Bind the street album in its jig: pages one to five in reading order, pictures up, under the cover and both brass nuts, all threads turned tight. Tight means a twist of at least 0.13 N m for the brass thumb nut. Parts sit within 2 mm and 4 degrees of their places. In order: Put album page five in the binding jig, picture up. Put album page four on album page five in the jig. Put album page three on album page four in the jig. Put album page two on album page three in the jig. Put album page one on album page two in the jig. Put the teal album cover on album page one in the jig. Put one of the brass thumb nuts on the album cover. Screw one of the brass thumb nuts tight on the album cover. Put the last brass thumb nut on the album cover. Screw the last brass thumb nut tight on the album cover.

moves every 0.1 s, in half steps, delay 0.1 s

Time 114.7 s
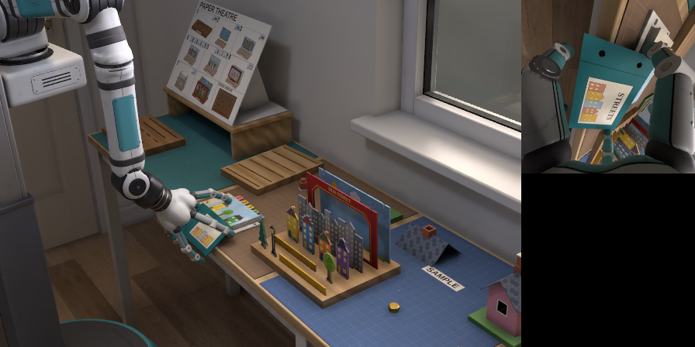C526 R456727642559572537581444481150t500417646i580474646m548567647r450568646l421475647e412579626

R504484505479500529500i479513504r518485503
R503472507473500542500r518484503
R505472508476500539500
R506476506479500534500
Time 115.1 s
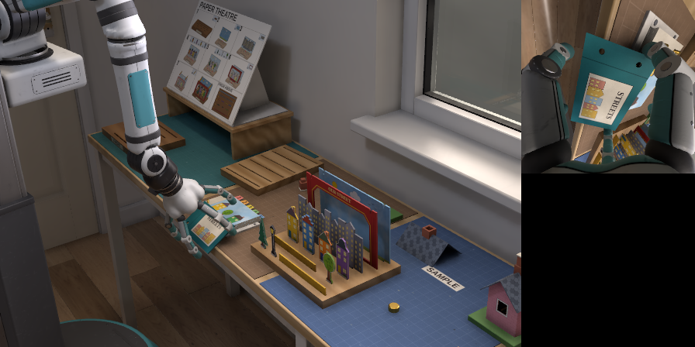C526 R456724643541588526591461488150t500417646i580474646m548567647r451568646l421475647e416570635

R504478505481500531500i478513504
R505480503482500524500
R507484504487500518500
R507488504492500514500r519484504
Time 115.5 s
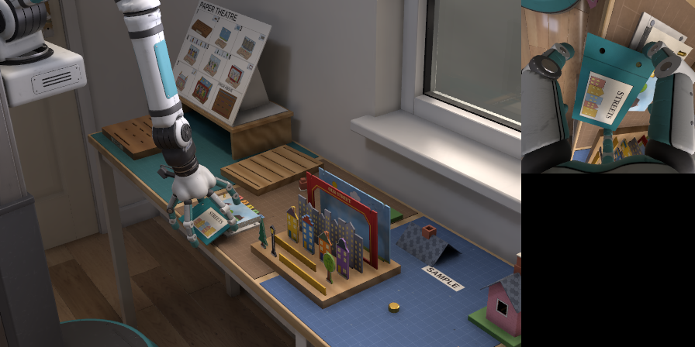C526 R457719644520597513598481493150t500417646i580474646m548567647r451568646l421475647e420561649

R502490504494500510500i477514504
R501492503495500508500
R502492504496500507500
R502492504496500507500i477514504
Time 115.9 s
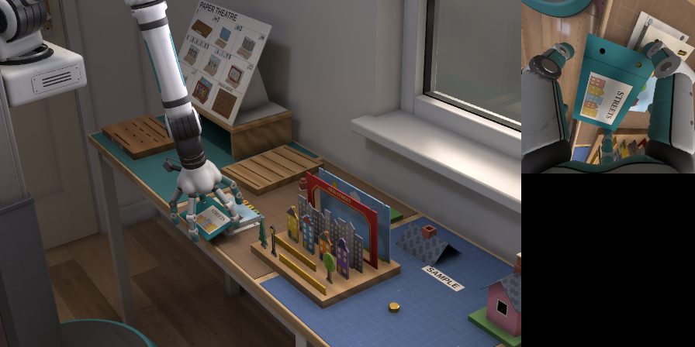C526 R458718644514599509599487494150t500417646i580474646m548567647r450568646l421475647e421559652

R501492506495500508500r520483504
R501492506495500508500i476514504
R504492505495500508500r520482504
R509492513494500510500
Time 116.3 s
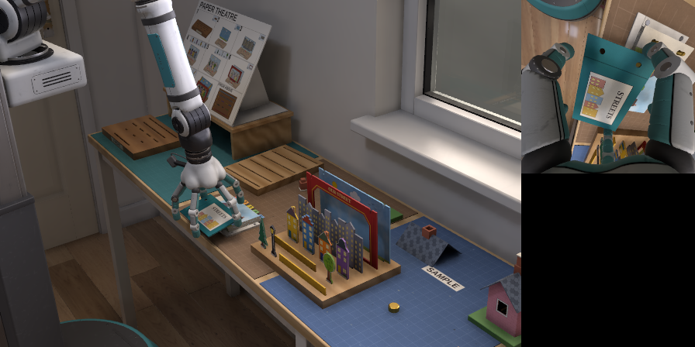C526 R459717645507600505600493494150t500417646i580474646m548567647r450568646l421475647e422558656

R512492522492500514500
R515492526492500514500
R518494528490502513500i475514504r521482504
R527496543490500513500r521481504
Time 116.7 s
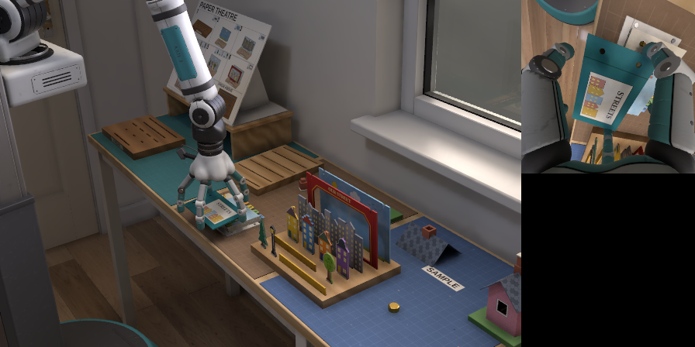C526 R462715649498600499600502494150t500417646i580474646m548567647r450568646l421475647e424559661

R534502555493500512500
R527508548495500508500
R514510530497500505500i475515504
R506506513
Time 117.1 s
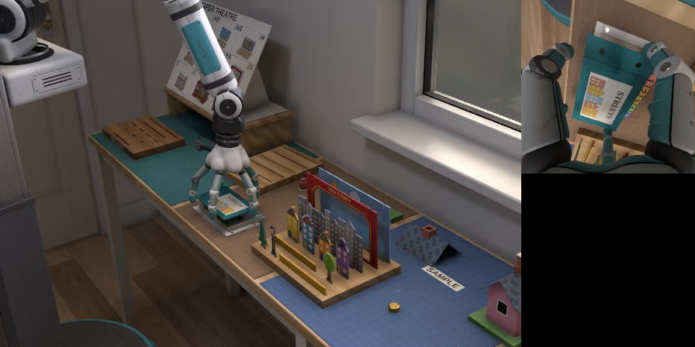C526 R468717660490599493599510494150t500417646i580474646m548567647r450568646l421475647e430564672

R501500503500500500500r522480504
Ri474515504
R497498501
hold
hold
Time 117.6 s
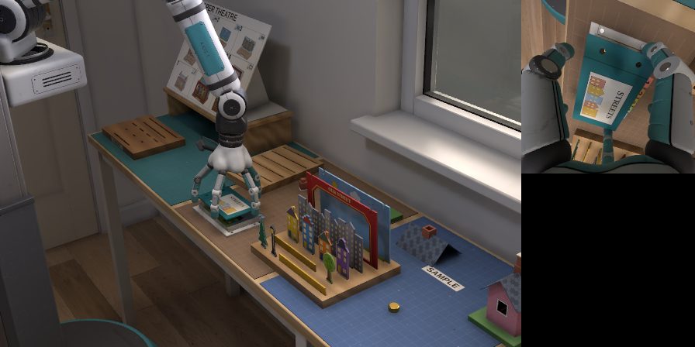C526 R469717660490599493599510494150t500417646i580474646m548567647r450568646l421475647e430564672

R497502501
R499504502i474515503r523479503
R501506503502498501500i473515503
R501506503
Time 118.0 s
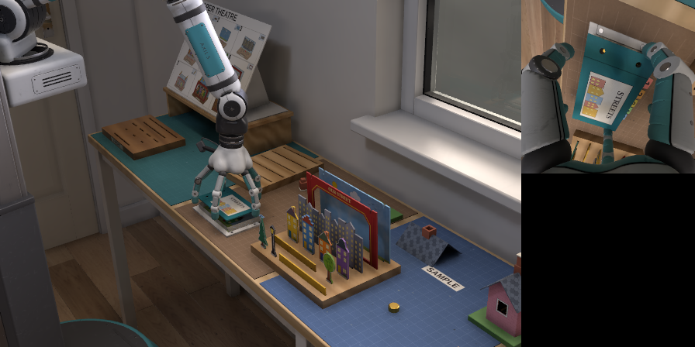C526 R469719660490599494599510495150t500417646i580474646m548567647r451568646l421475647e430565672

R499508502
R497510501501500498500r523479503
R496512500
R495510497500500496500t500498500i475515504m502502500r522480504l498499500
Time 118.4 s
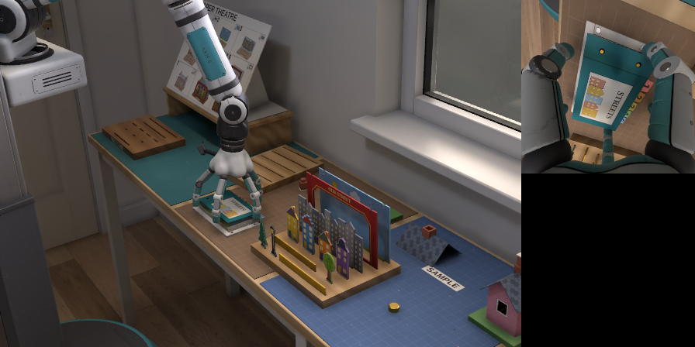C526 R469721661490599494599510495150t500417646i580474646m548567647r451568646l421475647e431567672

Rt500497501i477514505m503504500r521482506l496499500
Rt500499501i476515505m501502500r522481505l499499500
R496502500t500497500i479514506m502503500r520484506l497499500
R494500499t500499500i478514506m501501500l499500500
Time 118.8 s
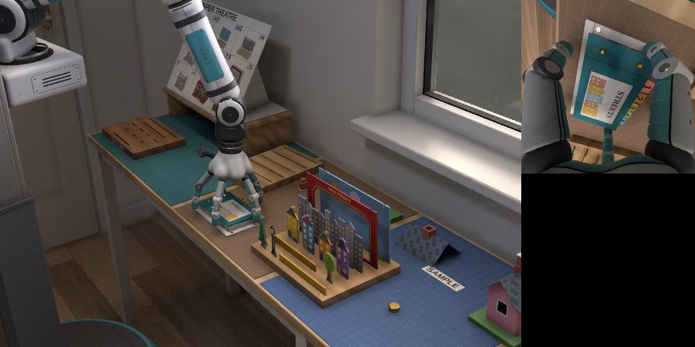C526 R469722660492600495600508495155t500414647i581474647m551570647r451568647l418473647e431567671

Rt500495499i482512506m503503499r517487506l496499499
Rt500494498i486510505m503504498r514490505l494498498
Ri487509504m503504498r513491504l495498498
Ri488508504r512491504
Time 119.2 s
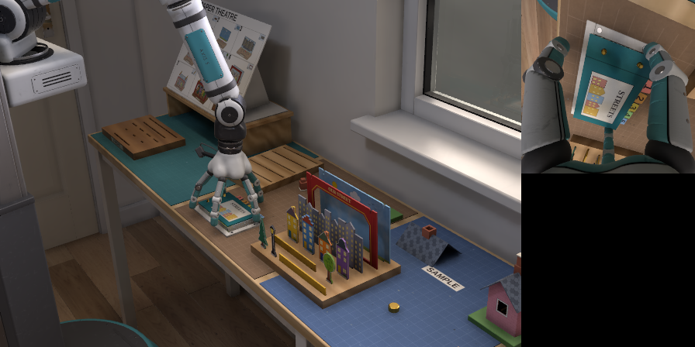C526 R469722660492600495600508495158t500408645i582476648m554574645r451570648l412472645e431567671

Ri490506503r510492503
Ri491506503r509493503
Ri492505502r508494503
Ri493504502r506495502
Ri495503501r505496502
Ri496502501r504497501
Ri497501501r503498501
Ri498501500r502499500
Ri499500500r501499500
Ri501499499r500500499
Ri502499499r499501499
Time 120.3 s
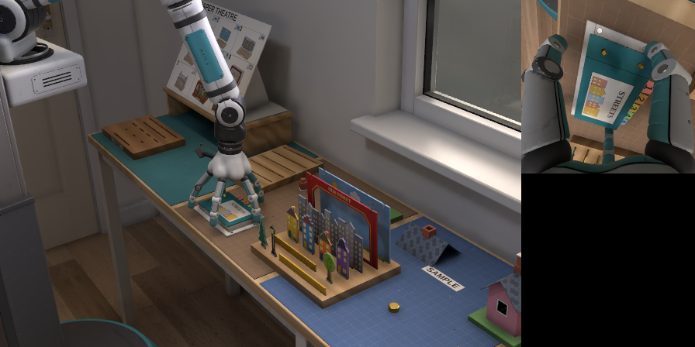C526 R469722660491599494600508495158t500407645i584474647m555575645r450572647l411471645e431567671

Ri502498499r498501499
Ri503498499r497502499
Ri504498499r496503499
Rr496503499
Ri502499499r498502499
hold
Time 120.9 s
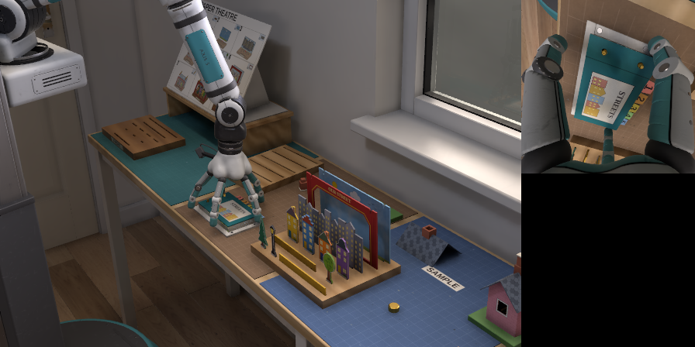C526 R469722660491599494600508495158t500407645i589471645m555575645r445576645l411471645e431567671

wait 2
R497482498501502498500
R497462498503502495500
R495440497506500490500
R492432497508500486500
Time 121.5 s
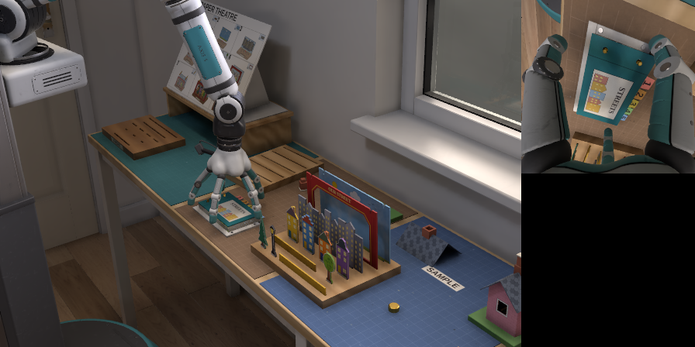C526 R469718660493600496600507494158t500407645i589471645m555575645r445576645l411471645e430564671

R494454499506500490500
hold
hold
R500498500
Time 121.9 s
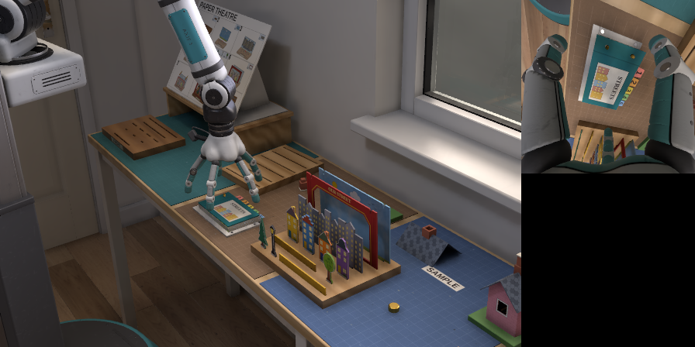C526 R468709660500600500600500495158t500407645i589471645m555575645r445576645l411471645e424555669

R499494502500498500500t500503502i499500501m499499501r501498502
R499482506500482500500t500507502i495501502m497497502r503495502l504501502
R499468509500462500500t500510502i492502502m495494502r505492502l507502502
R499452513500444500500t500510500i490503501m494492501r507491500l510503501
